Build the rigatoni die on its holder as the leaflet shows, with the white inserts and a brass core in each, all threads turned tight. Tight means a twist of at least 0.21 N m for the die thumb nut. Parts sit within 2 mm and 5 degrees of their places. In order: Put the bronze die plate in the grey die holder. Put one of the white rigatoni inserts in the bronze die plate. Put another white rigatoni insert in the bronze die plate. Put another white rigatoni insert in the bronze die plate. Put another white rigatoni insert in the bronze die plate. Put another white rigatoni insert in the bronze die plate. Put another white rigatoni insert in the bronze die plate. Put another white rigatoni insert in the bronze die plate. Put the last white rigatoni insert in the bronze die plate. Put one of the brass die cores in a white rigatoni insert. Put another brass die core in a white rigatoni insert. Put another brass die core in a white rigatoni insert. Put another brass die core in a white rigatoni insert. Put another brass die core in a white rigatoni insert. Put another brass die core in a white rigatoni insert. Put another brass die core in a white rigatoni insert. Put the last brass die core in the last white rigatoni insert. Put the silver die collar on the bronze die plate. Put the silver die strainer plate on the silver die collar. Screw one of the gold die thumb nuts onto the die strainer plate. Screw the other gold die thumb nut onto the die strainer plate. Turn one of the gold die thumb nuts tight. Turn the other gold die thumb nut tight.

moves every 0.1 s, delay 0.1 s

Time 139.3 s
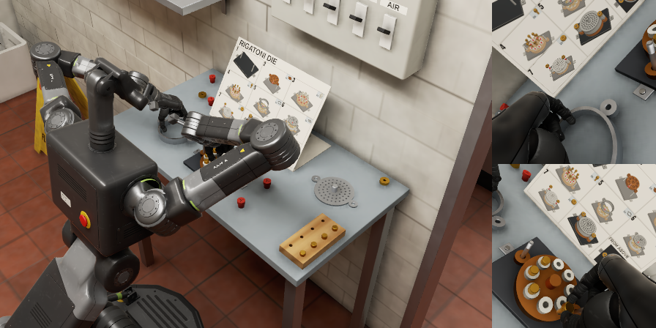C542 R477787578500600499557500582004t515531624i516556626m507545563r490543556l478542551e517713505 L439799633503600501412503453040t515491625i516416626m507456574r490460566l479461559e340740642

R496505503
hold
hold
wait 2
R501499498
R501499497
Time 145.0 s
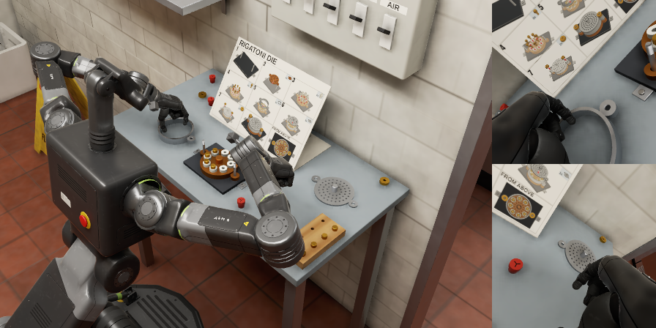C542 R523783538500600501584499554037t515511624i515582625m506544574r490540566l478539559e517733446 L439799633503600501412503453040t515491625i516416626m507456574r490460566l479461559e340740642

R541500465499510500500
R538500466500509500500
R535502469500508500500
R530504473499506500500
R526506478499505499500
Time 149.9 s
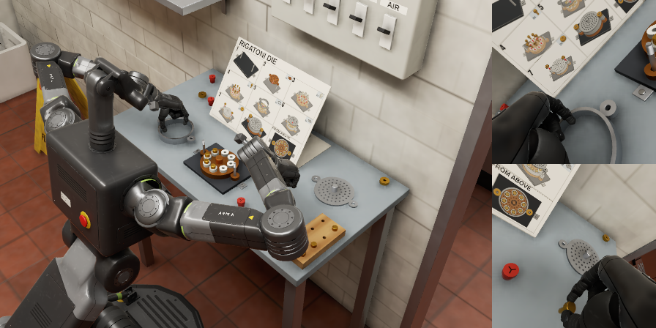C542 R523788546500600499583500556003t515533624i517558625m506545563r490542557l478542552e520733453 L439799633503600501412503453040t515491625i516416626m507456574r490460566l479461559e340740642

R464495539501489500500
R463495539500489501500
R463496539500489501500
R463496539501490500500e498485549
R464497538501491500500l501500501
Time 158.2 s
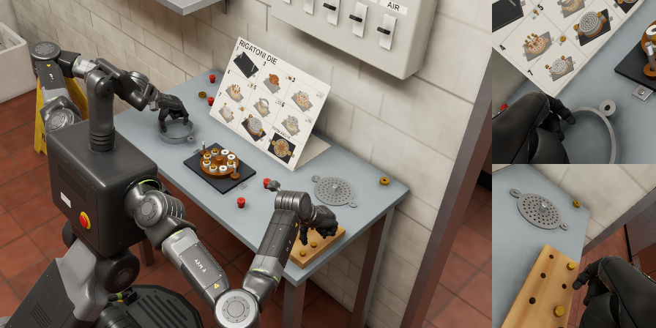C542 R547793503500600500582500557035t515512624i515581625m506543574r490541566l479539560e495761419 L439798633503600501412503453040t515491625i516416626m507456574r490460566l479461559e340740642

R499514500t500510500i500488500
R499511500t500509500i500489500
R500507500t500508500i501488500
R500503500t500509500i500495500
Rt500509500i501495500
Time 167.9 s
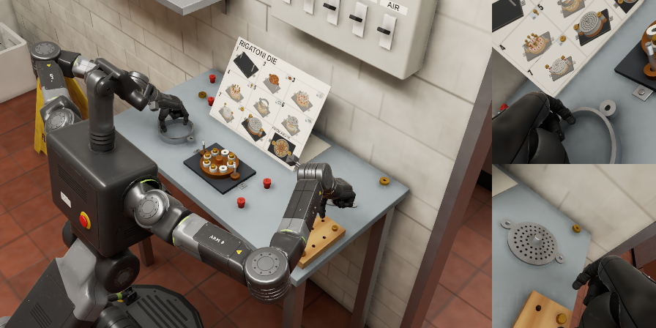C542 R562787520499600500578500562036t515511625i515582626m507543574r490540566l478539559e510746433 L439799633503600501412503453040t515491625i516416626m507456574r490460566l479461559e340740642

R507514492
R503513496
R501508499
hold
hold
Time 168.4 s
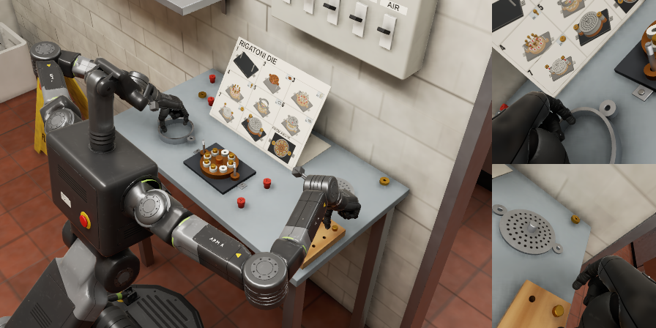C542 R564793518500600500578500562036t515511625i515582626m507543574r490540566l478539559e510747432 L439799633503600501412503453040t515491625i516416626m507456574r490460566l479461559e340740642

hold
hold
hold
R498499501
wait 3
R499504500t500505500i500495500
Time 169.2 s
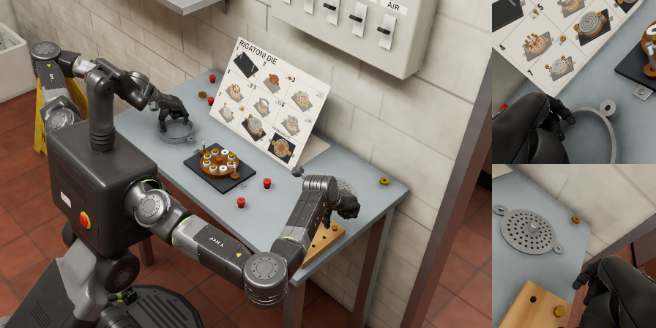C542 R564793518500600500578500562036t515511625i515582626m507543574r490540566l478539559e510747432 L439799633503600501412503453040t515491625i516416626m507456574r490460566l479461559e340740642

R499510500t500511500i500489500
R500514500t500511500i500488500
R500514500t500511500i500487500
R499511500t500510500i500487500
R499506499t500510500i501487500
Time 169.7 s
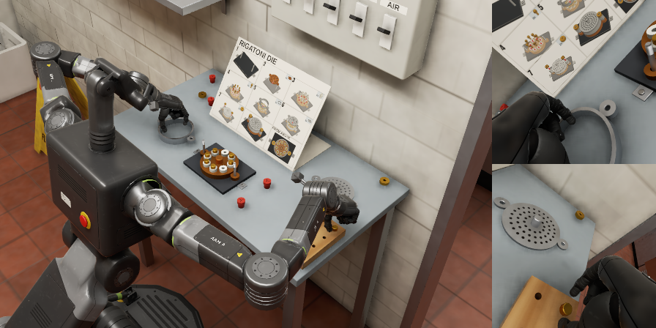C542 R564799518500600500578500562016t515524625i515568626m507543574r490540566l478539559e510748432 L439799633503600501412503453040t515491625i516416626m507456574r490460566l479461559e340740642

R499502499t500511500i501493500
R499501500t501503499i501495499
R499501500t501508497i502489496m500500499r500500498l501500499
R499500500t502514495i503483494m500500497r500500497l501500497
R499493500t501517494i503482493
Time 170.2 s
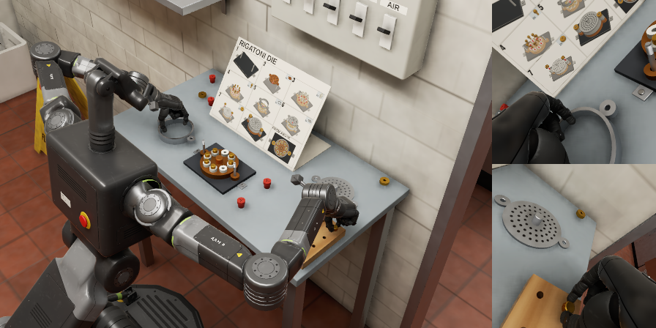C542 R564800518500600500578500562004t515532624i516558625m507543573r490540565l479539559e510748432 L439799633503600501412503453040t515491625i516416626m507456574r490460566l479461559e340739642

R499486500m500500497r500500497l501500497
R499480500t501512497i501489496m500500497r500500497l501500497
R498480501t501507498i501493498m500500497
R492484505m500500497r500500497l500500498
R484490511m500500497l500501498
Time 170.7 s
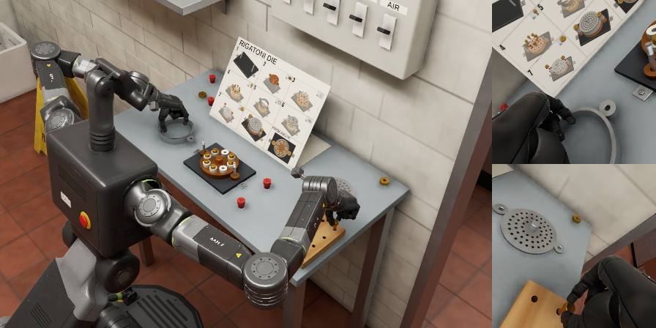C542 R563793519500600500578500562004t515532624i516558626m507543568r490540561l479539554e510748432 L439799633503600501412503453040t515491625i516416626m507456574r490460566l479461559e340740642

R474493519499498500500m500500497r500501497
R466494525500496500500
R460495529500493500500m500501498l500501499e508490511
R457495531500491500500t502509498i501490497r499501499e509486515 Le500497499
R455495533500490500500t502507498i501492497m500501498l500501499e510484520
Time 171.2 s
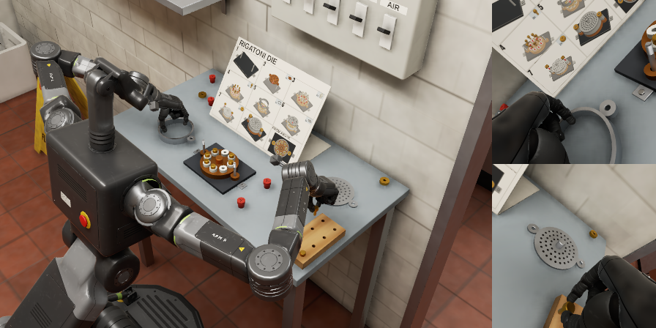C542 R545790532500600500572500569004t515532624i516558626m507544564r490541558l479541552e513743437 L439798633503600501412503453040t515491625i516416626m507456574r490460566l479461559e340739642

R456496532500489500500t501508498i501491497r500501499
R456496532500488500500t501510497i502490496r500501499l500501499
R456495532500488500500t501512496i502489496
R455495532500488500500t501508498i501493498r500501499e512481531
R455496532500487501500e511480534
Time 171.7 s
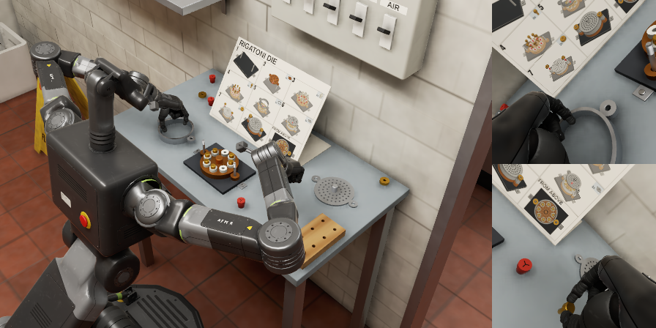C542 R523788550501600499557500582004t515532624i516557625m507545563r490542556l478542551e520735451 L439799633503600501412503453040t515491625i516416626m507456574r490460566l479461559e340740642

R456496532500487501500r500501500e510482537
R456495532501488501500e508482539
R456496532501489500500e506482544
R455496532501489500500e504484547
R456497531500490500500e501485550
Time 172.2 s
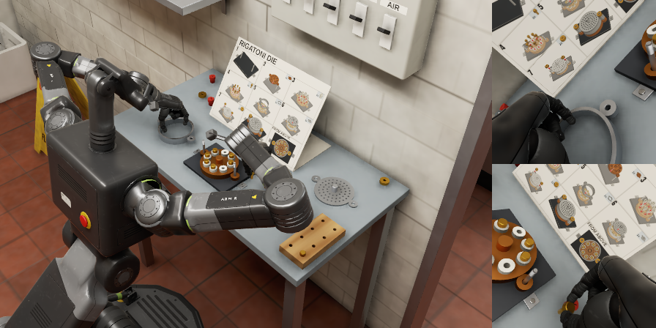C542 R500786567500600500538500593004t515532624i516558626m507545563r490543556l478542551e524725473 L439799633503600501412503453040t515491625i516416626m507456574r490460566l479461559e340740642

R459498529500493500500i502491497e499487548
R464501525500495500500i501492497e496489545
R471504520
R480506513501499501500
R489507506
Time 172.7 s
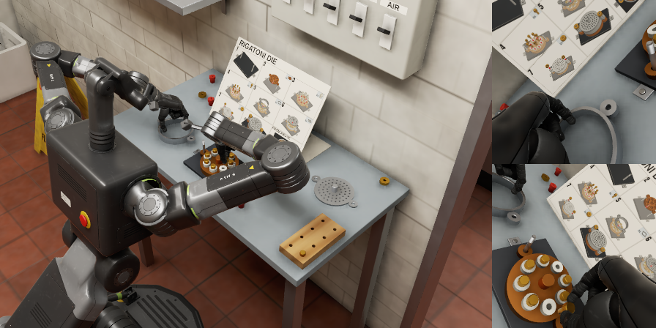C542 R484787579501600499530501595004t515532624i516558625m507545563r490543556l478542551e523721492 L439799633503600501412503453040t515491625i516416626m507456574r490460566l479461559e340740642

R496505502
R499501500
hold
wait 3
R501499497
hold
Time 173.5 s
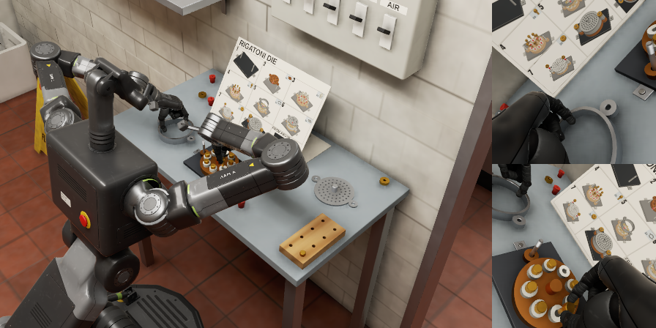C542 R482789581500600500530500595004t515532624i516558625m507545563r490543556l478542551e523722496 L439799633503600501412503453040t515491625i516416626m507456574r490460566l479461559e340740642

hold
hold
hold
R500500499501500499500
R500501500
R500502500
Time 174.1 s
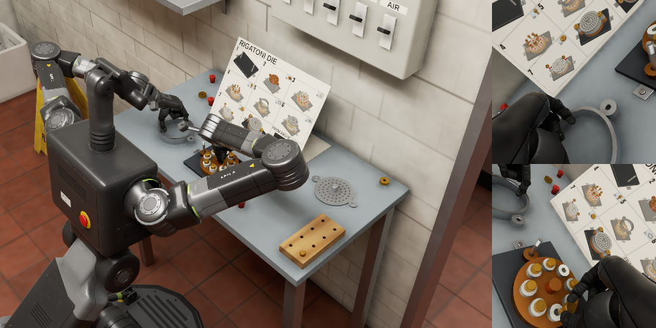C542 R482790580501600500530499595004t515532624i516558625m507545563r490543556l478542551e523722496 L439799633503600501412503453040t515491625i516416626m507456574r490460566l479461559e340740642

R500503499501500500500
R500504498
R500504498501500500500
R500505499501500500500
R500505499
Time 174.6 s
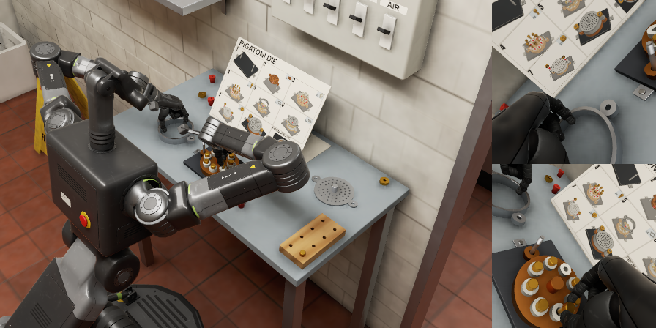C542 R482792580501600502530498595004t515532624i516558625m507545563r490543556l478542551e523723496 L439799633503600501412503453040t515491625i516416626m507456574r490460566l479461559e340740642

R500505499
R499505498
R499505498
R500505499
R500505499
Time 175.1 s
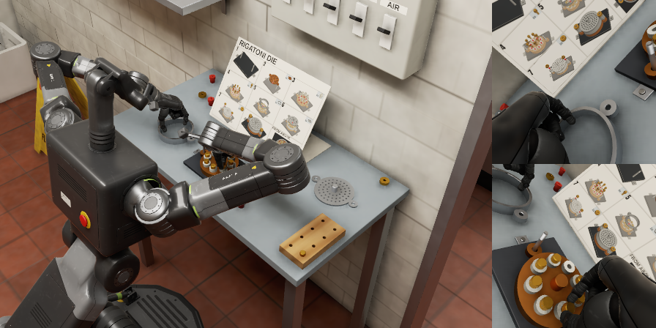C542 R482795580501600502530498595004t515532624i516558625m507545563r490543556l478542551e524726497 L439799633503600501412503453040t515491625i516416626m507456574r490460566l479461559e340740642

R500504499
R500502499
hold
R500499499
hold
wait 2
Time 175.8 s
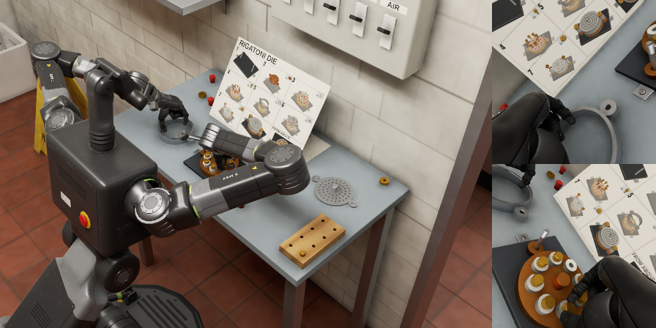C542 R482797581501600502530498595005t515532624i516558625m507545563r490543556l478542551e524727498 L439799633503600501412503453040t515491625i516416626m507456574r490460566l479461559e340740642

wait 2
Rt500506498i501494498
R500500498t500502499i500498499
R500501498t500499500i500501500
R500500499t500499500i500501500
R500493499t500498500i500502500
R500485498t500497500i500502500
R501479497t500495500i499506500m500500501r500500501l500500501
R502478495t500490500i499512500m500500502r500499502l501498503
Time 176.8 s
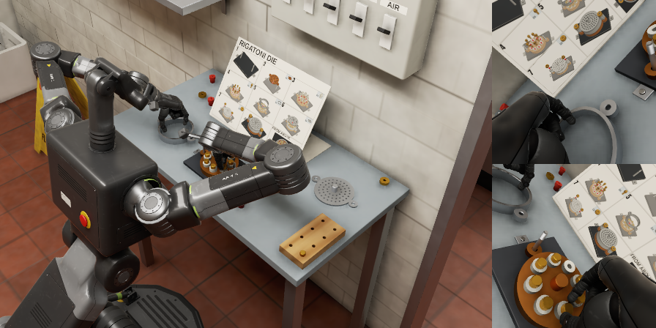C542 R482794580501600502530498595008t515529624i516560625m507545563r490543556l478542551e524726497 L439799633503600501412503453040t515491625i516416626m507456574r490460566l479461559e340740642

R505481491t500486500i499516500m500499507r500498506l501497504
R508484487500501500500t500485500i500517500m500499505r500499504l500499504
R512487482500502500500t500491500m499500506l500499502
R515489478500504500500m499500505r500500502l500500502e501498469
R519492472500505500500e500502463
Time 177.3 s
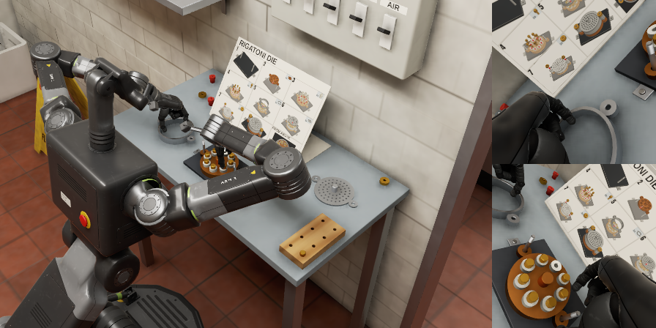C542 R485785575501600502531498595035t515512624i515581625m507544569r490541561l478540556e524722488 L439799633503600501412503453040t515491625i516416626m507456574r490460566l479461559e340740642

R523494468500506500500m500500503r500500502l500500502e499506457
R527496464500508500500r500500502e497510452
R530497461500510500500l500500502
R532498458499512500500r500500502
R534499457499513501500r500499501l501500501
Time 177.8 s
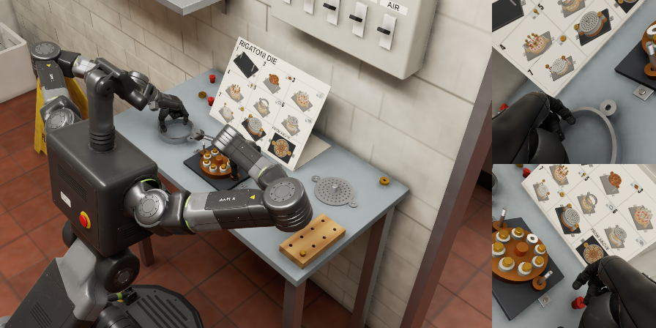C542 R498783559501600503543497590037t515511624i515582625m506544574r490541564l478539558e522726464 L439799633503600501412503453040t515491625i516416626m507456574r490460566l479461559e340740642

R535500456499514501500r500499501l501500501
R536500455499514500500
R533499455499514500500
R531499454499514500500
R528500452499514500500
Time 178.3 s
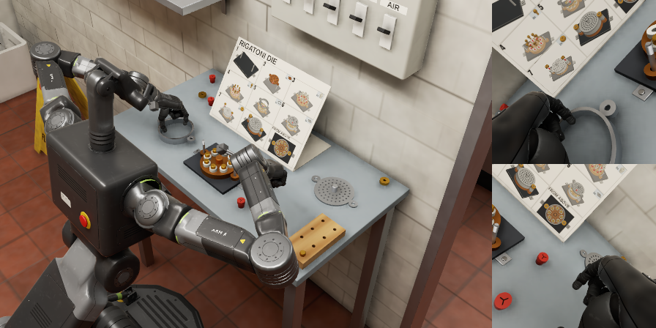C542 R517783533500600502566499575037t515511624i515582625m506544574r490540566l479539560e510745433 L439799633503600501412503453040t515491625i516416626m507456574r490460566l479461559e340740642

R525500452499513500500
R524500454499512500500e470532472
R523501458499510500500e473530478
R522502463499508499500e476527483
R519504468499507499500
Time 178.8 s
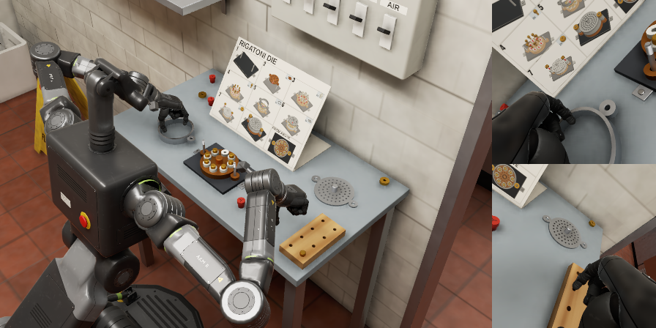C542 R529783511500600501579500561037t515511624i515582625m506544574r490540566l479539560e498758421 L439798633503600501412503453040t515491625i516416626m507456574r490460566l479461559e340740642

R516507473499505500500
R514509477500504500500
R512511482
R509513487
R505514493499500500500
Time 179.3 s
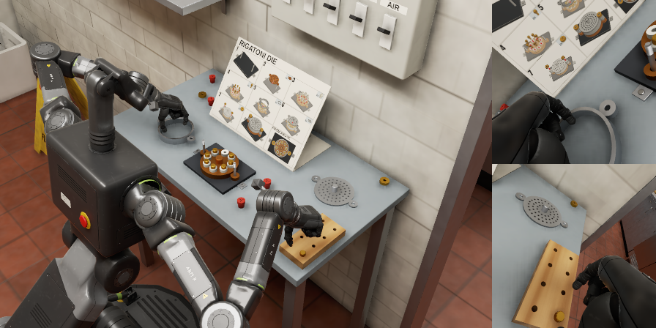C542 R537788497500600501584499554037t515511624i515582625m506544574r490540566l479539560e487767415 L439798633503600501412503453040t515491625i516416626m507456574r490460566l479461559e340740642

R503514497
R501508499e497505500
hold
R500499500
hold
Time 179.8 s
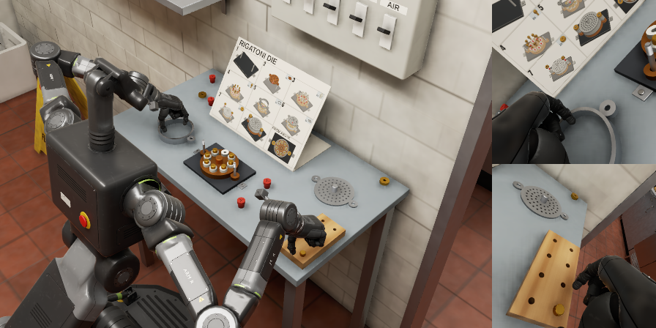C542 R539793495500600500584500554037t515511624i515582625m506544574r490540566l479539560e485769414 L439798633503600501412503453040t515491625i516416626m507456574r490460566l479461559e340739642

hold
hold
hold
R499499502
hold
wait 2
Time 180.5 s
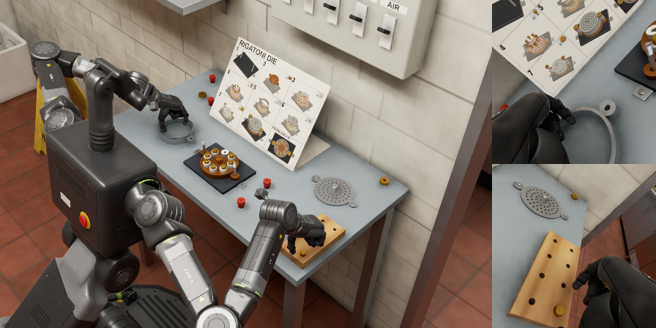C542 R539793495500600500584500554037t515511624i515582625m506544574r490540566l479539560e485769415 L439798633503600501412503453040t515491625i516416626m507456574r490460566l479461559e340739642

R500505501t500506500i500494500
R500510501t500511500i500489500
R500513501t500512500i500488500
R500513501t500510500i500488500
R500511500t500509500i500488500
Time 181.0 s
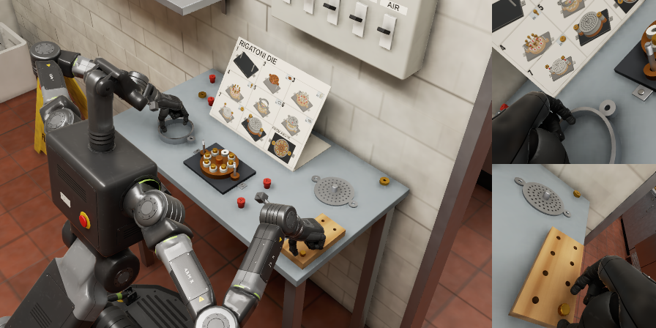C542 R539797495500600500584500554021t515522624i515571625m506544574r490540566l479539560e484769414 L439798633503600501412503453040t515491625i516416626m507456574r490460566l479461559e340739642

R500507500t500509500i501488500
R500503500t499510500i500494500
Rt500504500
Rt500503499i501493498m500500499l500500499
R499500500t501508497i502487496m500500497r500500497l500500497
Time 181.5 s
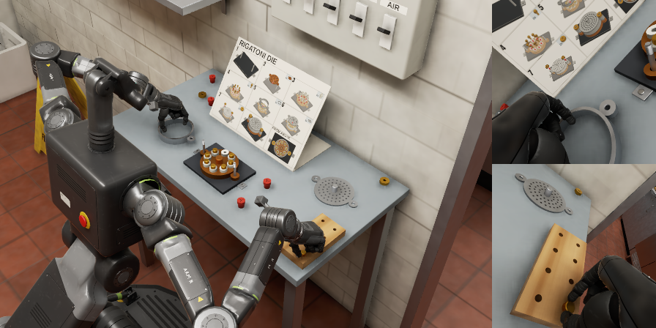C542 R539800495500600501584499554005t515532624i515560626m506544574r490540566l479539559e483769414 L439798633503600501412503453040t515491625i516416626m507456574r490460566l479461559e340739642

R500494501t502514494i503482493
R500486501t502515495i503485494m500500497r500500497
R500476501t502516495i503485494m500500497r500500497l501501498e508499504
R499472501m500500497l501501498e509498504
R498474503m500500497r500500497l501501498e510495504
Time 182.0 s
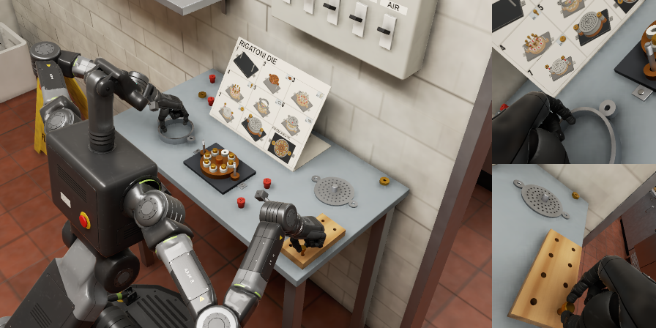C542 R539792496500600501584500554003t515532624i517557625m506544569r490540561l479540555e486768415 L439799633503600501412503453040t515491625i516416626m507456574r490460566l479461559e340740642

R496478507m500500497r500500497l500500498e512492506
R493482511
R491483516499499500500m500500497r499501497l500500498
R489486521499498500500
R487488525500498500500m500500497l500501498
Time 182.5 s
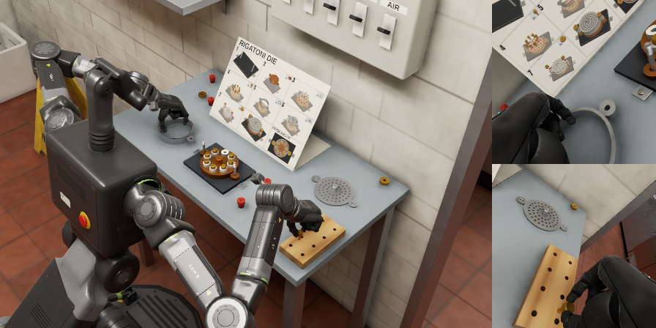C542 R536783501500600500584500554003t515532624i517557625m506544566r490541558l479540553e491764417 L439798633503600501412503453040t515491625i516416626m507456574r490460566l479461559e340739642

R484491529500498501500
R481493533500497500500t503516495m500501498r500502499l500501499
R479496538500496500500
R477498543501495500500
R475499545501494500500
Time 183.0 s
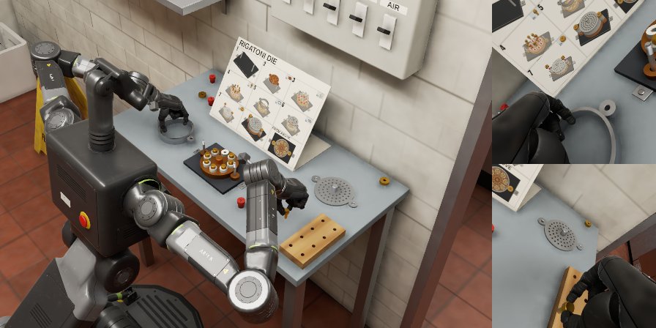C542 R526780520500600500580500560004t515532624i517557625m506545563r490543556l478542551e506749428 L439798633503600501412503453040t515491625i516416626m507456574r490460566l479461559e340739642

R473499548500493500500
R473499549500493500500e527461547
R473498548501494500500
R473498547501494500500
R473499548500493500500
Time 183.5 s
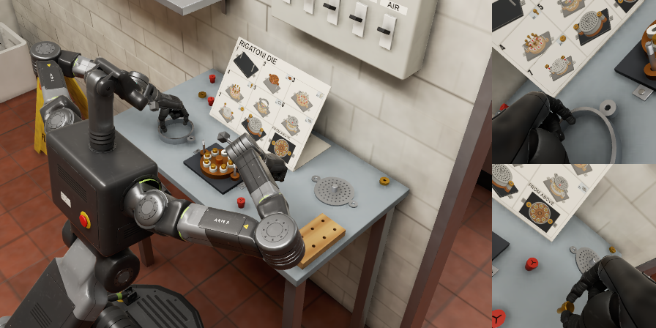C542 R514780543500600500574500568004t515532624i517557625m506545563r490543556l478542551e518733447 L439799633503600501412503453040t515491625i516416626m507456574r490460566l479461559e340739642

R474499548500493500500e510473558
R473499548501493500500e505477559
R473498547501494500500e502483557
R473498546501494501500e498487556
R474500545501494500500e495489553
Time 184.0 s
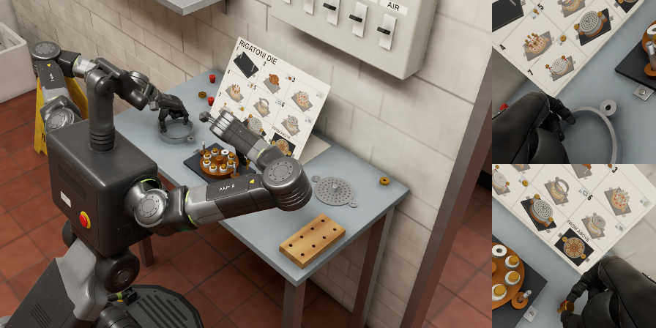C542 R500780569500600499565500576004t515532624i517557625m506545563r490543556l478542551e523720478 L439799633503600501412503453040t515491625i516416626m507456574r490460566l479461559e340739642

R475500545501494500500e491492553
R477502541500496500500
R479503536501497500500t504516495
R482505530501497500500
R485507525
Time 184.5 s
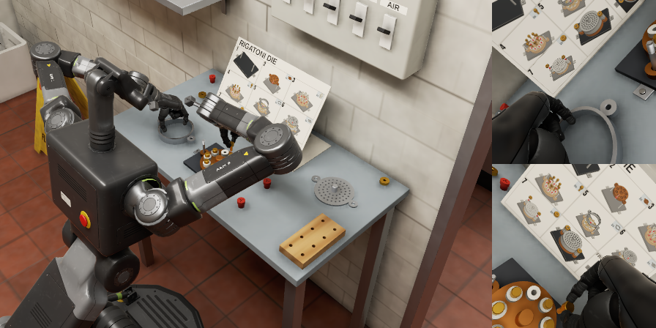C542 R487782593500600499558500581004t516532624i517557625m506545563r490543556l478542551e518717508 L439799633503600501412503453040t515491625i516416626m507456574r490460566l479461559e340740642

R489510520501499500500
R492513515e494504519
R495514508
R497513503
R499508500
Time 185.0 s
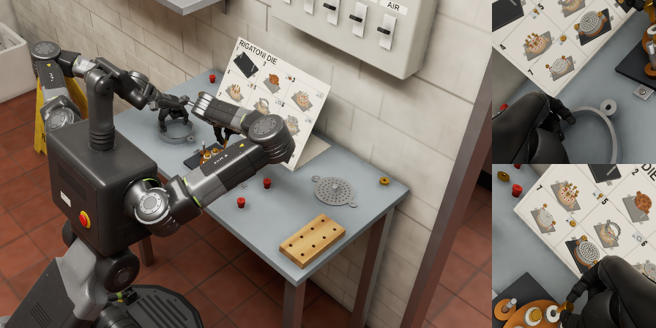C542 R484788600500600500557500582004t517532624i517557625m506545563r490543556l478542551e516719517 L439799633503600501412503453040t515491625i516416626m507456574r490460566l479461559e340739642

hold
hold
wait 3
R500499497
hold
hold
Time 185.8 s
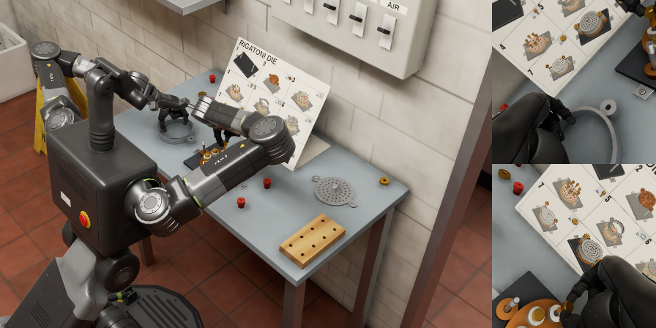C542 R483789600500600500557500582004t517532624i517557625m506545563r490543556l478542551e516721518 L439799633503600501412503453040t515491625i516416626m507456574r490460566l479461559e340739642

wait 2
R500501498500500499500
R500503498501500499500
R499505498501500499500
R500504498501500499500
R500504498
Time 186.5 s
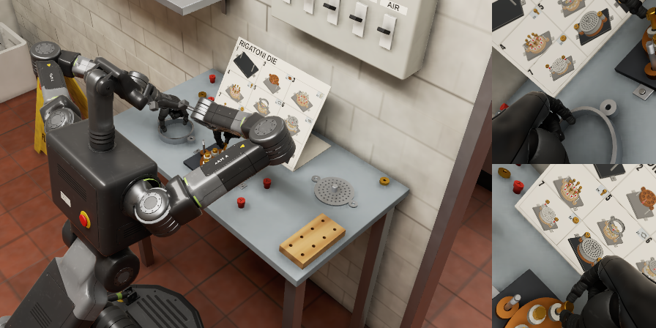C542 R483791600501600501557499582004t517532624i517557625m506545563r490543556l478542551e516721518 L439799633503600501412503453040t515491625i516416626m507456574r490460566l479461559e340739642

R500505499501500499500
R500505499
R500505499
R500505498
R500505498
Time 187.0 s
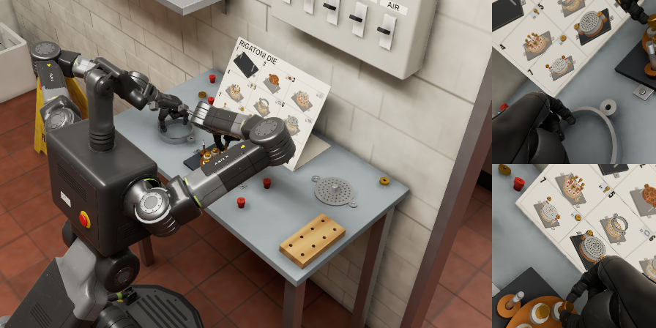C542 R484794600502600502557497582004t517532624i517557625m506545563r490543556l478542551e516724519 L439799633503600501412503453040t515491625i516416626m507456574r490460566l479461559e340739642

R500505499
R500504499
hold
hold
Li499500500
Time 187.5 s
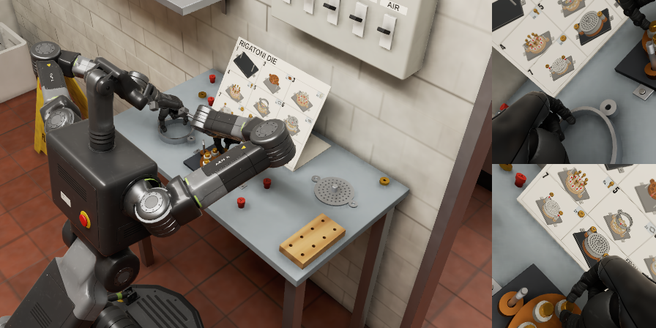C542 R484797599502600502557497582004t517532624i517557625m506545563r490543556l478542551e517725519 L439799633503600501412503453040t515491625i516416626m507456574r490460566l479461559e340739642

Lt500502500i500496500m500500502
Lt500514500i501483497m499497511r499499505l500500502
Lt499529494i503471491m497472535r498489532l500499518
Lt500538486i505464485m497440538r494452548l496477542
Lt498531484m499426522r497418534l492435536
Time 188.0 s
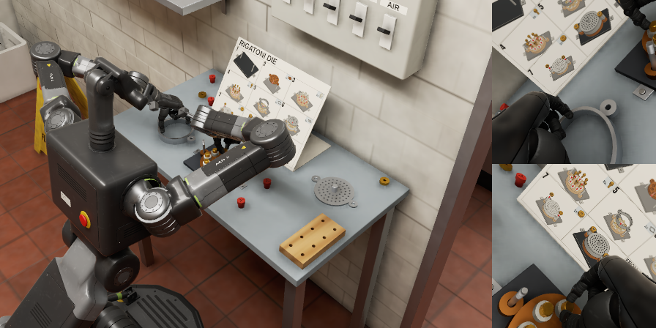C542 R483796599502600502557497582004t517532624i517557625m506545563r490543556l478542551e517725519 L439799633503600501412503453064t515505624i516400623m505452590r490460576l479462564e340739642

Lt497518487i503483489m500439499r500427509l490417505
Lt501507493r502459492l494441486
Lt502502497m500487495r501484492l499474481
Li500499500m500498500r500493497l501494494
Rt501516495i501486495 L500502500t500497502m500499500r500499501l501499499
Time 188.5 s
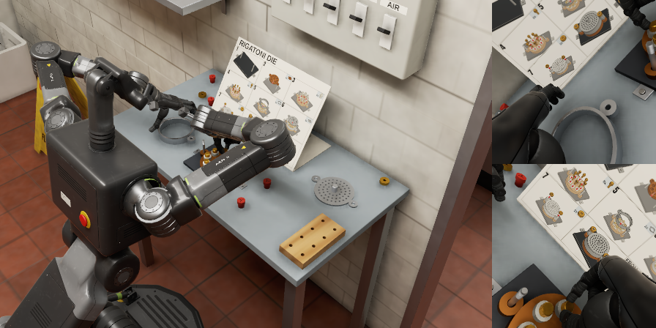C542 R484796599502600502557497582004t517532624i517557625m506545563r490543556l478542551e517725519 L439799633503600501412503453096t515536607i521371607m504371609r488375608l469379588e340739642

L500508501i500502501m500502500
L500513502t500498502i500503502m500503503
L501514501t500498501i500501501m500501501
L501511500t500494504i500503502m500502501
L500508499t500499501i500500501m500501500
